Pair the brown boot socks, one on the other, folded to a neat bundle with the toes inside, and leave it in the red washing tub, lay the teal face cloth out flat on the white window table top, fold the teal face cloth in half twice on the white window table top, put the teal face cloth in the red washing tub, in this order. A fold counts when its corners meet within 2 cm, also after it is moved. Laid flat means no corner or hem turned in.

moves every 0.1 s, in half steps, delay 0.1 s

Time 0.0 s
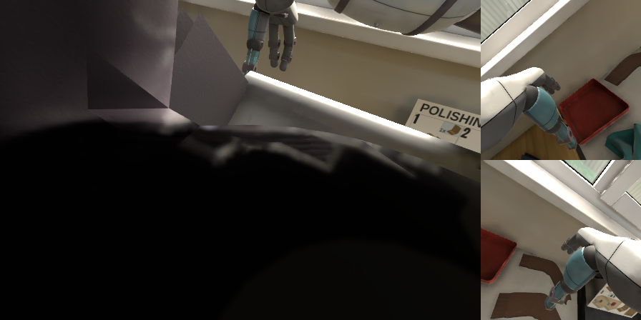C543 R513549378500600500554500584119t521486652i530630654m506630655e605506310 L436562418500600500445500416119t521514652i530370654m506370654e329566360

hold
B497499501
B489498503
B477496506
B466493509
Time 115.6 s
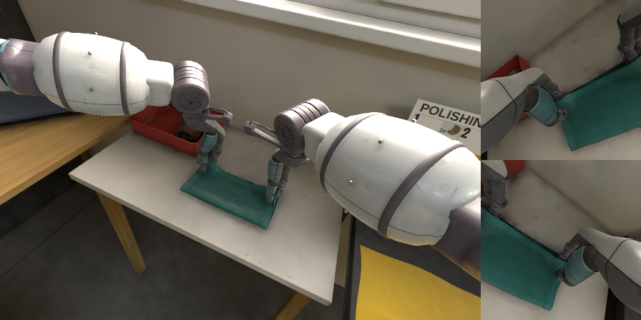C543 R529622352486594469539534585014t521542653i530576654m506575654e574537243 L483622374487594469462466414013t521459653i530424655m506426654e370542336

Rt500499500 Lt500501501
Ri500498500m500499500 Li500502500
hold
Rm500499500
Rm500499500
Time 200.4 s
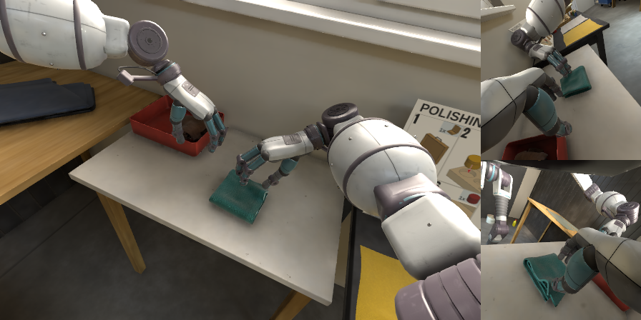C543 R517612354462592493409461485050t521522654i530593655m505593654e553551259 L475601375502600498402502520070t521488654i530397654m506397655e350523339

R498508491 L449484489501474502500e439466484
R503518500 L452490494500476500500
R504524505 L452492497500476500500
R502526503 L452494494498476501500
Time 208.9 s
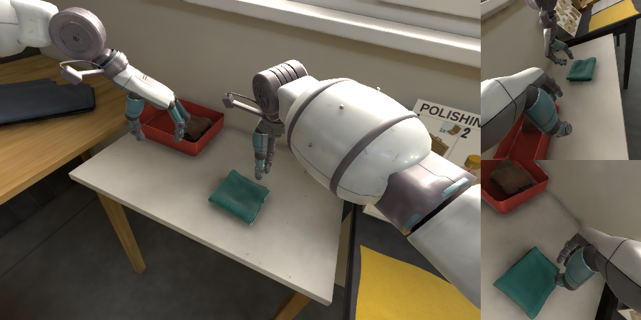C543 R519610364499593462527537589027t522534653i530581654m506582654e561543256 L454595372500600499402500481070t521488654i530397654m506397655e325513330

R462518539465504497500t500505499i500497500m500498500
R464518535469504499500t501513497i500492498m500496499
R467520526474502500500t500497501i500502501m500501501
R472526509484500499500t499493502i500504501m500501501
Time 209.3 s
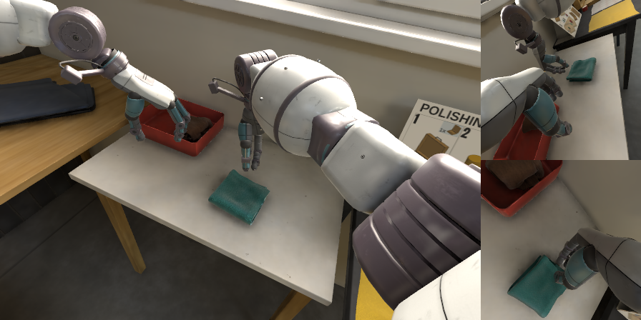C543 R511613371498579439531559575015t522543651i530576653m506579654e540540276 L454595372500600500402500481070t521488654i530397654m506397655e325513330

R476528496492500499500
R483518485
R491504482
R494494482
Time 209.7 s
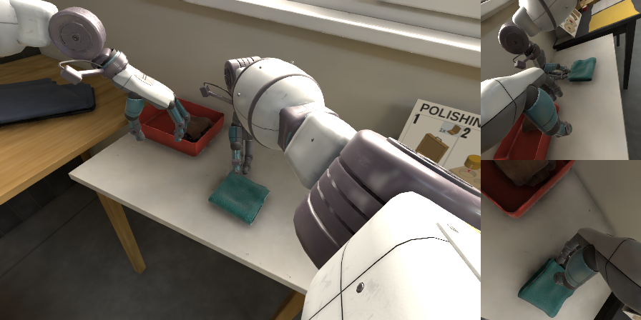C543 R506618371498573432531565569023t521536653i530580654m506580655e531542281 L454595372500600500402500481070t521488654i530397654m506397655e325513330

R493492485e518496491
hold
R499498498
hold
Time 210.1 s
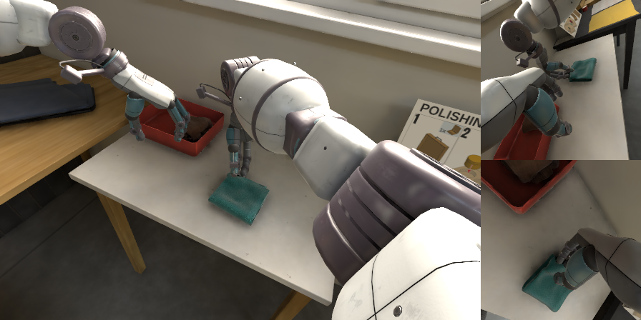C543 R505617368499574433531564570024t521536653i530580654m506580655e534542278 L454595371500600500402500481070t521488654i530397654m506397655e325513330

hold
R499498496514500495500
R498496491526500488500
R497498487530500487500
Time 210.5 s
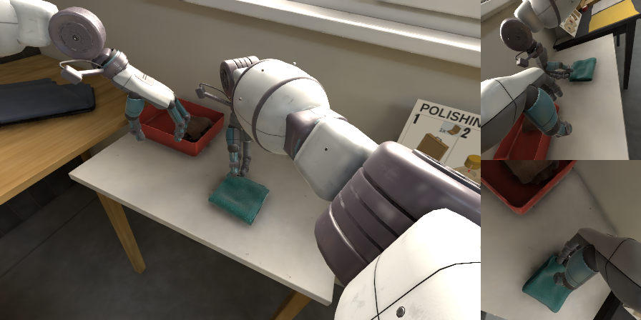C543 R504617368500576435532561572024t521536653i530580654m506580655e536542277 L454595372500600499402500481070t521488654i530397654m506397655e325513330

R496498488530500487500
R495502491529500488500
R495502494529500488500
R495504491529500488500e532506470
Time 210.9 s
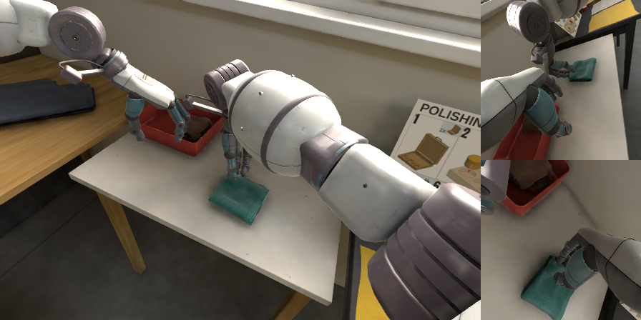C543 R504617366508589454537540584024t521536653i530580654m506580655e547545268 L454595371500600500402500481070t521488654i530397654m506397655e325513330

R495502491529500488500
R498502494517500492500
hold
hold
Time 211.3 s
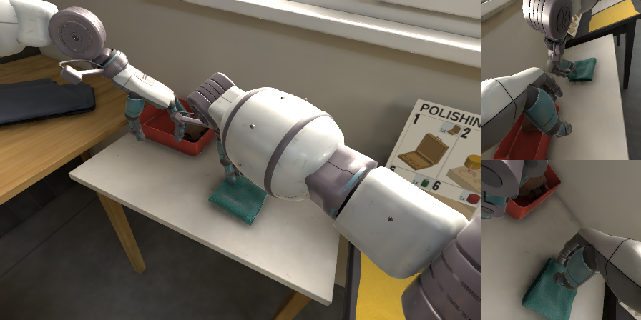C543 R504618366515595471540521589024t521536653i530580654m506580655e552546263 L454595371500600500402500481070t521488654i530397654m506397655e325513330

hold
hold
Rt500502500i500499500m500498500
R502498499t500505500i500496500m500495500
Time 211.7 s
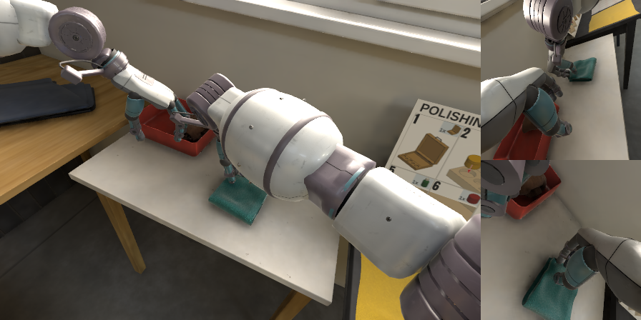C543 R503618366515594471540521589024t521536653i530580654m506580655e552546263 L454595372500600499402500481070t521488654i530397654m506397655e325513330

Rt500505500m500495500
Rt500505500i500496500m500495500
R499500498t500504500i500496500m500495500
Rt500504500i500496500m500495500
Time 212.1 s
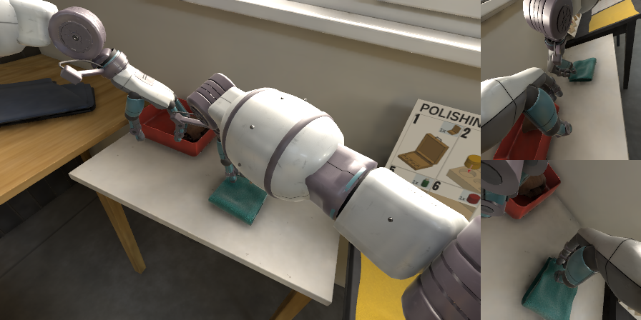C543 R504618366515594471540521589014t521541653i530576654m506575655e552546263 L454595371500600500402500481070t521488654i530397654m506397655e325513330

Rt500504500i500495500m500495500
Rt500504500i500495500m500495500
Rt500504500i500495500m500495500
Rt500504500i500495500m500494500
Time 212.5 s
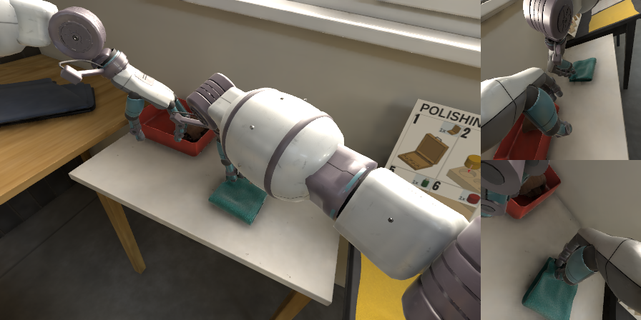C543 R504618365515594471540521589003t522546653i530570655m506568655e552546263 L454595371500600500402500481070t521488654i530397654m506397655e325513330

Rt500504500i500495500m500494500
Rt500505500i500494500
Rt500505500i500494499
Ri500496499
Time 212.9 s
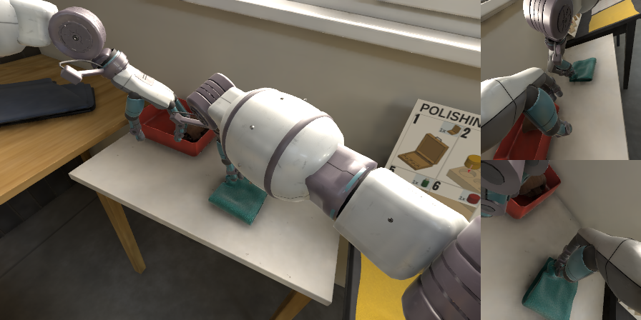C543 R504618365515594471540521589000t522549654i530566655m506562655e552546263 L454595371500600500402500481070t521488654i530397654m506397655e325513330

Rt501513495i499490496m500495497
Rt502525490i499483493m501492496
Rt504532485i499477490m501490494
hold
hold
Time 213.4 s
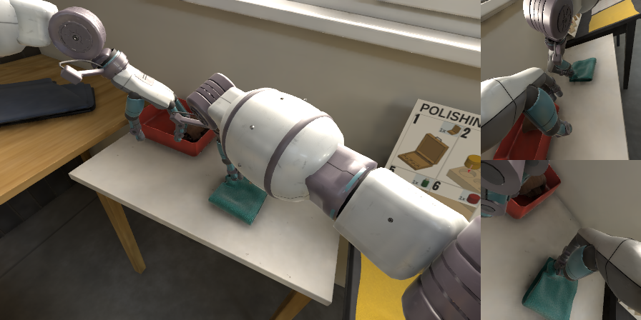C543 R504618365515594471540521589000t521553653i530564655m506559654e552546263 L454595371500600500402500481070t521488654i530397654m506397655e325513330

R499498498
hold
R499498498
hold
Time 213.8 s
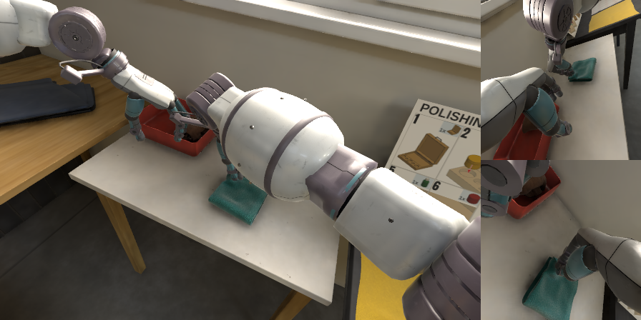C543 R503618365515594471540521589000t520553653i528564655m505559653e552546263 L454595371500600500402500481070t521488654i530397654m506397655e325513330

hold
hold
hold
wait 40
R514484495t505529487i500479491 L491500505500504500500t500499500i500502500m500502500
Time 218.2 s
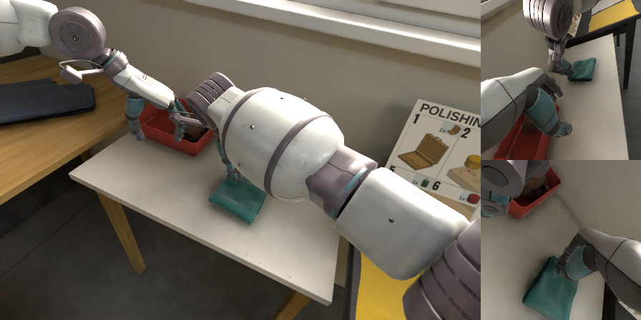C543 R503617365515594471540521589000t520553653i528564655m505559653e552546263 L454595371500600500402500481070t521488654i530397654m506397655e325513330

R525470490503500500500t504520492i501488495m501498498 L487500510500508500500t500496500i500505500m500506500
R536466487507492502500t502502498i500500498m500508500 L500502510503514500500t500492500i500509500m500509500e509498505
R539474485510484503500t501489500i499510500m500515502 L521508504501520502500t500490500i500510500m500510500e529504515
R543484487515478503500t500487501i500512501m500510501 L544510501500524500500t500489500i500511500m500510500e547512522
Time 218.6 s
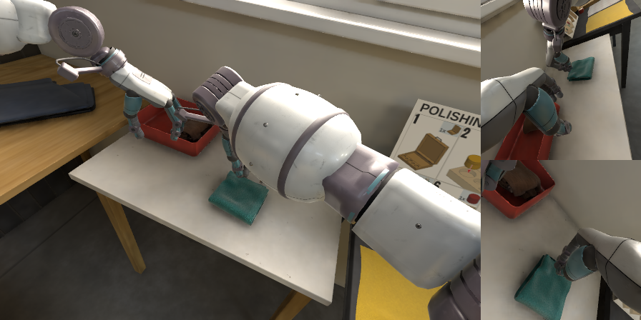C543 R508612363516595474538519591000t521553653i531565655m506561653e557544259 L452595373500600500401500487061t521484654i530402655m506403655e325513330

R540492489518474507500i500508500m500509501 L558512500500526500500t500490500i500505500m500506500
R537496489519472508500 L562514498500526500500t500497500i500505500m500504500
R536496487517472509500 L560514496500524500500t500497500
R536494487517470509500e549488432 L559512498500524500500t500497499m500502499
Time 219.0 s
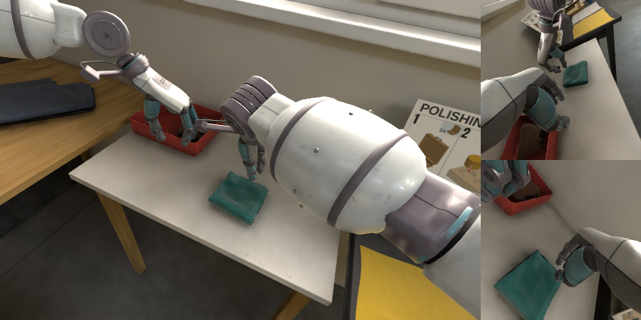C543 R516610362516598489520508598013t521541653i530575655m505574654e569542246 L464598373500600500400500506040t521473654i530411655m506412655e337517335

R537494489519470511500e547484433 L559512498500526500500t501489498i500506499m500504499
R537496489517470512500e543488434 L560514496500526500500t500498500i500501500m500501500
R539498488515470513500e537490436 L560514496500524500500t500502500i500499500m500499500
R537496489514470515500e533484442 L557512499500524500500
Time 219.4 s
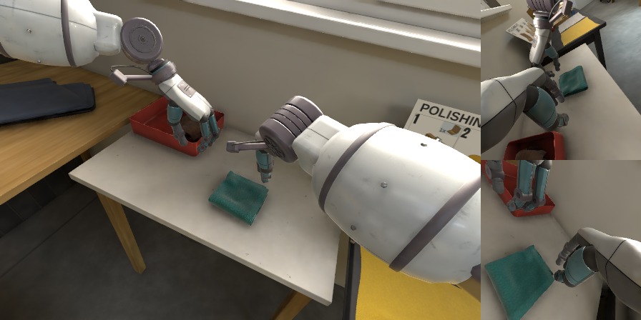C543 R523609360510599504497496600014t521540654i530575655m505575655e578540232 L476601372500600500403500525029t522466652i530417654m506416654e351522339

R535496490514472515500e529480450 L553512497500522500500t500502500m500499500
R533500490514474512500e525480458 L548518496501518502500
R531502491514474512500 L542522495501512502500
R528504491516472511500 L536528495500508500500
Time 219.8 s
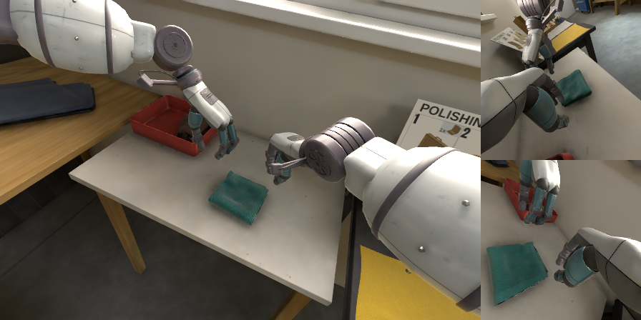C543 R531608358499599516477485596014t521540654i530575655m505575655e585536222 L488604372500600500409500541036t521470653i530414654m506414654e366525341

R530504490516474511500 L535532493502506499500e542516498
R525504490516476511500e510488477 L529532495502504499500e536512497
R525506493515478509500e500516474 L524530494
R521512491515480509500e492548471 L521534491
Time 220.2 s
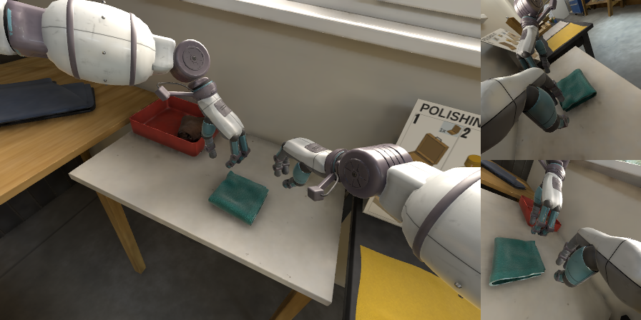C543 R536608356489596526461471588014t521540654i530575655m505575655e588531216 L496610371500600500411500545036t521470653i530414654m506414654e375529341

R522506493516480511500e483572465 L522534493500500500500
R527506492516478511500e473586465 L525536493
R524506492516478511500e470578475 L524534494
R519506493513482510500e475558487 L519528495
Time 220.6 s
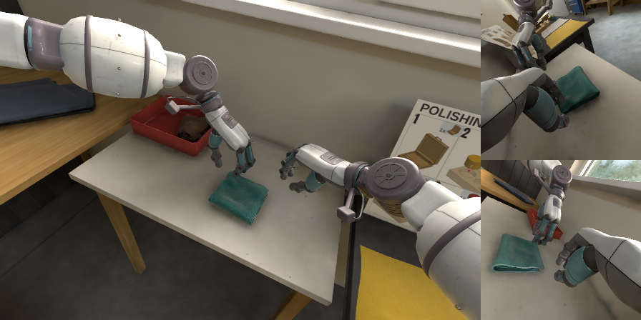C543 R541609355478591534451459577014t521540654i530575655m505575655e585545209 L500617369500600500411500546036t521470653i530414654m506414654e381533340

R512504496506488505500e484532495 L510516497
R503502500503496500500e493512501 L503506498
hold
R499502498500500500500
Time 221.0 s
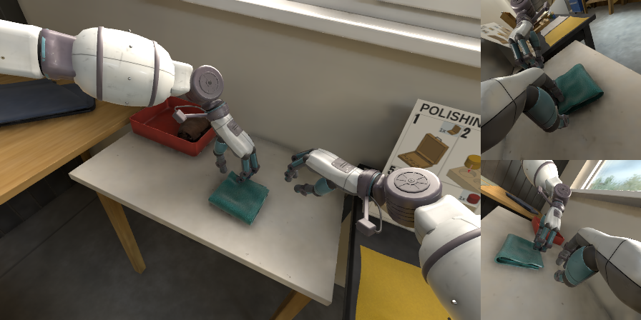C543 R544610354471588538446452570014t521540654i530575655m505575655e581553207 L503621368500600500411500545036t521470653i530414654m506414654e384535339

hold
L500502500
hold
hold
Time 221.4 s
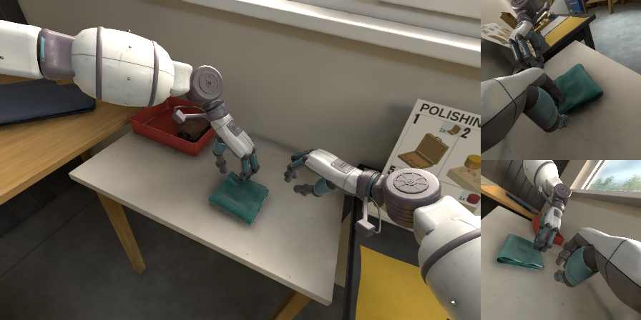C543 R544610354471588538446452570014t521540654i530575655m505575655e581553207 L503621368500600500411500545036t521470653i530414654m506414654e384535339

L502500499498500497500t500498500i500502500m500502500
L504502499496500495500t500496500i500504500m500504500
L503502498m500504500
L504500499t500497500i500504500m500504500
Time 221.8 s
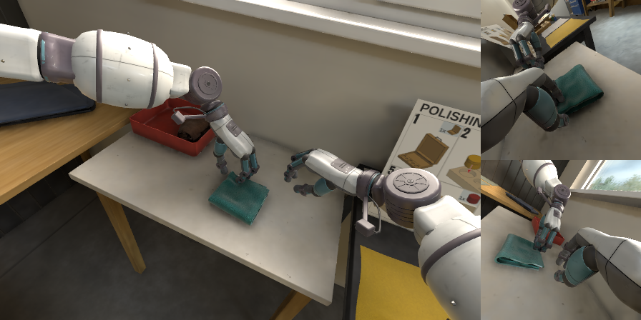C543 R543610354471588538446452570014t521540654i530575655m505575655e581553207 L504622368502600498411503545030t522468653i530417654m506417654e384537339

Lt500497500i500504500m500504500
L500500500t500497500i500504500m500504500
L500498500501500502500t500497500i500504500m500504500
L500498500503500508500t500497500i500504500m500505500
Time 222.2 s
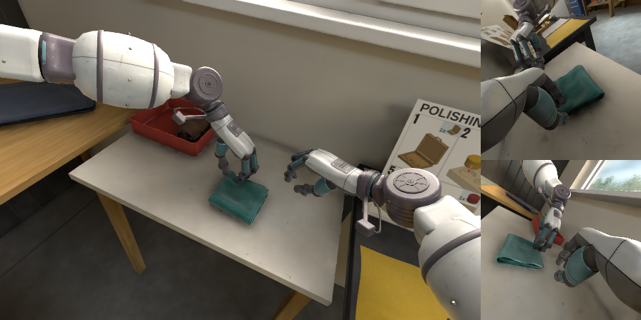C543 R543610354471588538446452570014t521540654i530575655m505575655e581553207 L504622368502600499411503545022t522464653i530422654m506421654e384537339

L503498498508500517500t500497500i500504500m500505500
L506498495514502525500t499497500i500504500m500505500
L509498495515502529500t499497500i500505500m500505500
L508498497515500529500t500496500i500505500m500505500e553454510
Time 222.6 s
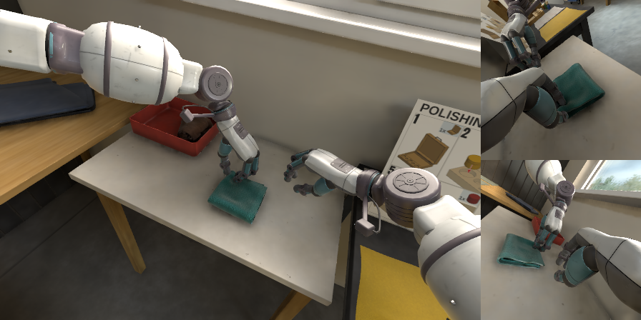C543 R543610354471588538446452570014t521540654i530575655m505575655e581553207 L504621367489599506412487546013t521461653i530426655m506427654e388532340

L506498495511500524500t500496500i500505500m500505500
L503498498509500518500t500495500i500506500m500505500
L500500500506500511500t500494500i500507499m500505500
Lt501493500i500509499m500505500
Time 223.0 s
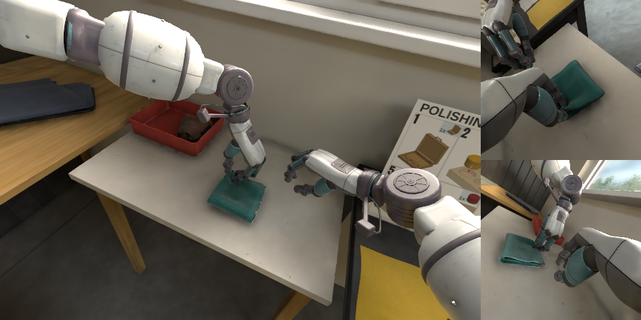C543 R544610354471588538446452570014t521540654i530575655m505575655e581553207 L505621367473595514415470544007t520459654i530429656m506434655e398524341

L500502500t502498500i500504499m500505500
Lt502487496i499510496m500505498
Lt503474491i499518493m501508496
Lt505465486i499523490m501511494
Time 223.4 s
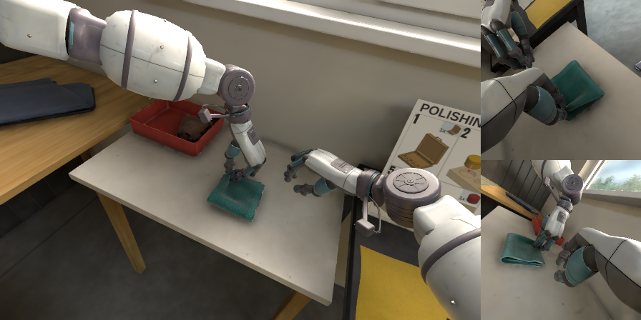C543 R543610354471588538446452570014t521540654i530575655m505575655e581553207 L505621367472595514416469544000t520456654i530434655m506437655e399524341

hold
hold
Li502523490
hold
R497500502 L498500501499500496500
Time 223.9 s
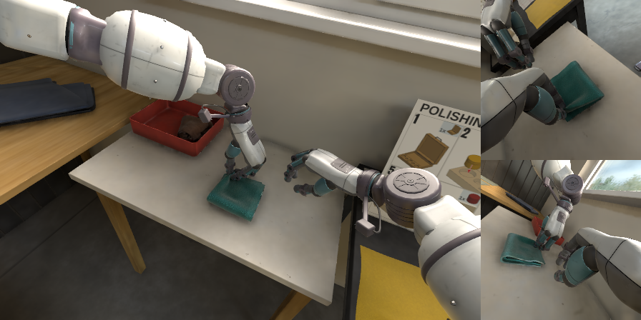C543 R543610354471588538446452570014t521540654i530575655m505575655e581553207 L505621367472595514416469544000t519455654i527434655m505438655e399524341

R487504510 L497498502493500488500
R476506518501500502500 L492498503487500477500
R470508523 L491498505484500469500
R467508526503500500500 L491498507484498467500
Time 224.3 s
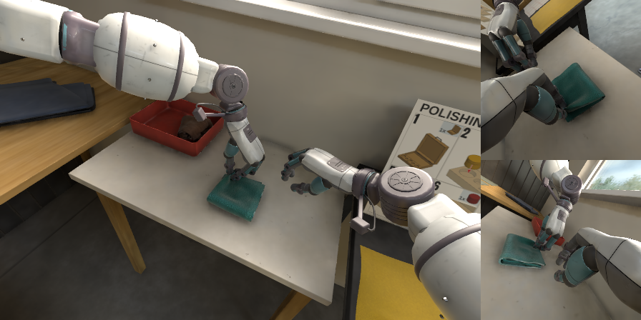C543 R541611356470588538446452569014t521540654i530575655m505575655e580554209 L505620367481598509413479545000t520455654i529434655m505438654e394527341

R467506526504500502500 L491498507484498467500e447544488
R469508522 L491500505483500465500e452548484
R469506522502500503500 L494498505483500465500
R468508524e487510523 L489502506482500466500
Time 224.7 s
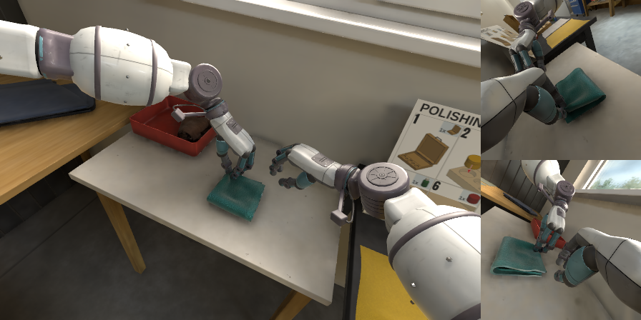C543 R534612361469587539447450568014t521540654i530575655m505575655e576557214 L504620368506600497411506545000t520455653i529434656m505438655e382537339

R467508526504500502500e487508523 L491502505482500466500
R472506522e487510520 L491502505483500468500
R475508517e487512515 L494502505486500473500
R481504512501500502500e489508511 L497502502491500482500
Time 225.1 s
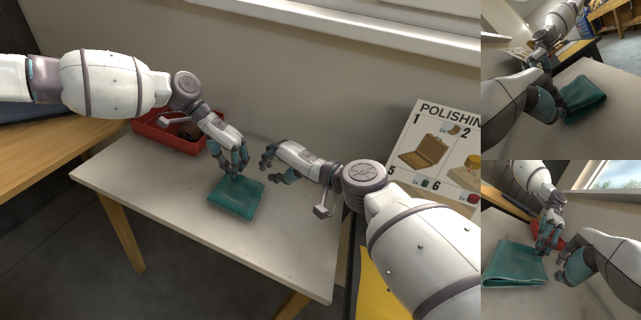C543 R527614366468585541448448567014t521540654i530575655m505575655e573560218 L503619369529594485416533543000t520454653i529433656m505438655e376549334

R492502506 L498500501495500491500
hold
hold
hold
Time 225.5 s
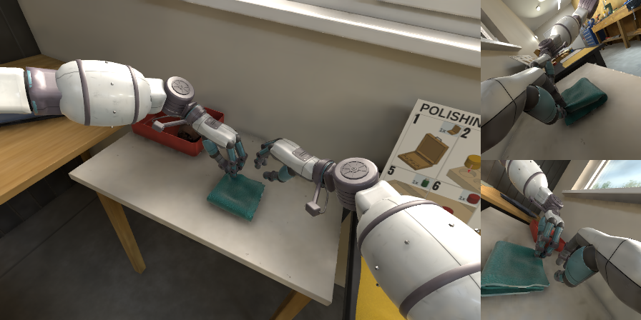C543 R525614368467585541448447567014t521540654i530575655m505575655e572561220 L503619369537591481419542541000t520454653i529433656m505438655e376553331

hold
R495506504494510495500 L499502498498498494500
R492514506487518490500 L499504498495498486500
R491514507486522488500 L497506500493498485500
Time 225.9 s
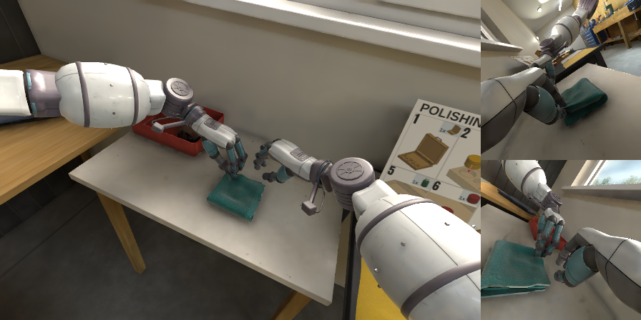C543 R524616369471587540450451571014t521540654i530575655m505575655e573559221 L503620369540589480420545540000t520454653i529433656m505438655e375554331

R492516509484520489500 L498504501493498488500i500525489
R491514507485516491500e526402553 L497502500494500489500
R494512505487514493500e518410552 L498502501495500491500
R495510504488512494500e508438539 L500502500497500492500
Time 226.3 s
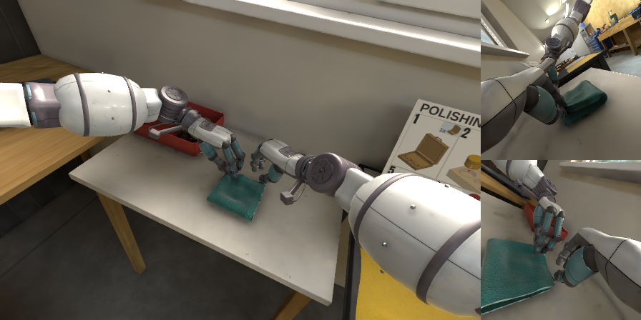C543 R523619370483593534457462582014t521540654i530575655m505575655e579542229 L502620369548584476424554537000t520453653i529433656m505438655e375559328

R494514502491510495500e497482522 L499502498498500494500
R491518502493508498500e489516506
R494514502496504498500e492522499 L501498502499500498500
L503498500499500498500
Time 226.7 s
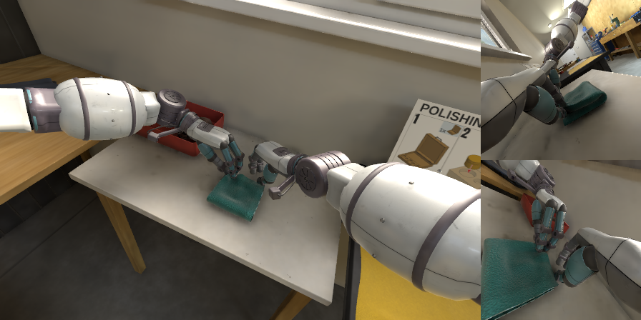C543 R521622370487595529462469587014t521540654i530575655m505575655e579536234 L502620369551582475426557536000t520453653i529433656m505438655e375561327

hold
L500498500
Rt501500500
hold
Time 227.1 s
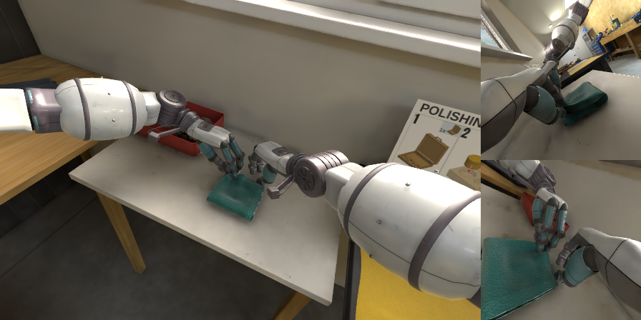C543 R521623370488595529461469587014t521541654i530575655m505575655e579537234 L503620369552582475427557536000t520453653i529433656m505438655e375561327

R499502498
R496506495498500501500
hold
R499504498
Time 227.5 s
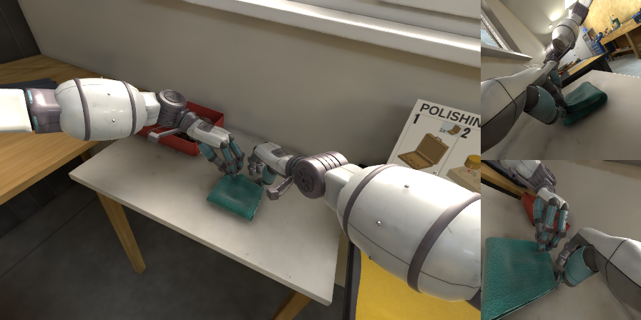C543 R521623370488595528462469587013t521541653i530575655m505575655e579537234 L503620368552582475427557536000t520453653i529433656m505438655e375561327

Rt500499500
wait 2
Rt500498500
L498500501
L491502505
Rt501497501 L485502507
L485504507
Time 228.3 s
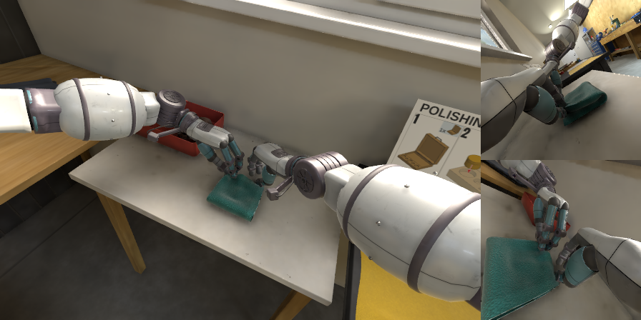C543 R521623370488595528461469587013t521542653i530575655m505575655e579537234 L502620369552582475427557536000t520453653i529433656m505438655e375561327

L488502504
hold
hold
hold
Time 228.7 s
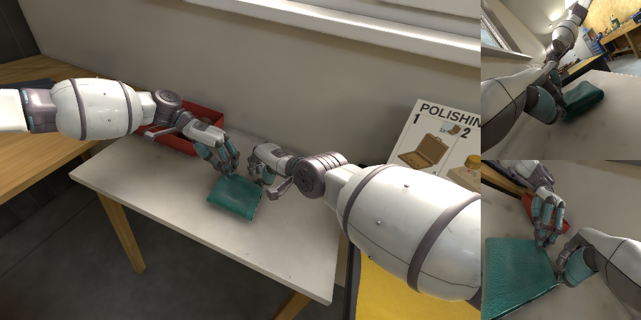C543 R521623370488595528461469587014t521541653i530575655m505575655e579537234 L499621370552582475427557536000t520453653i529433656m505438655e373561326

Rt501497501
L498500501
L494502502
L491502505498500501500
L489502506
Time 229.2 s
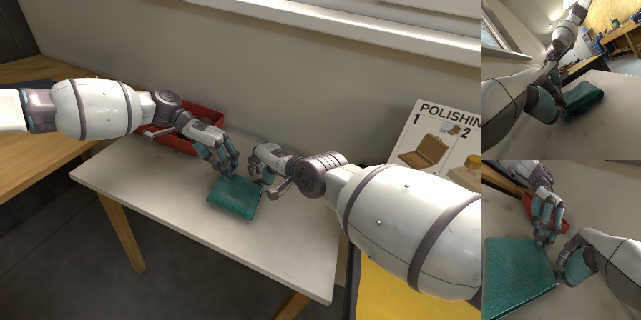C543 R521623370488595528461469587014t521541653i530575655m505575655e579537234 L499621370552582475426557536000t520453653i529433656m505438655e373561326

L491500505e495492504
Rt500496501
hold
hold
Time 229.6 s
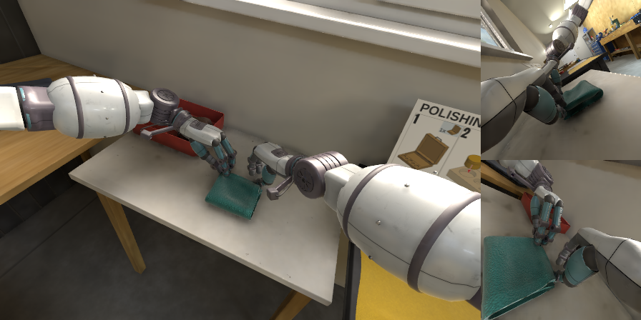C543 R521623370488595528461469587014t521541653i530575655m505575655e578537234 L497621371551582475426557536000t520453653i529433656m505438655e372560327

hold
R504494499504496502500e504490499
R510484503508490504500e508488494
R514476505509488505500e505506484
